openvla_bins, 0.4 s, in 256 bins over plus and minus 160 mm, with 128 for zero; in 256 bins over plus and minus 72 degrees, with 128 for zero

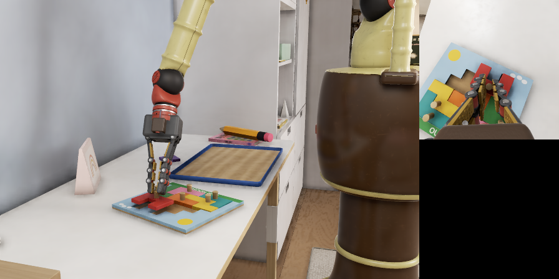R -131 115 1054, -8 97 -24, -98 -4 18, 13. Camera 400, -1 -98 -22

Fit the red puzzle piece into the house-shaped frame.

128 130 128 128 128 128 14
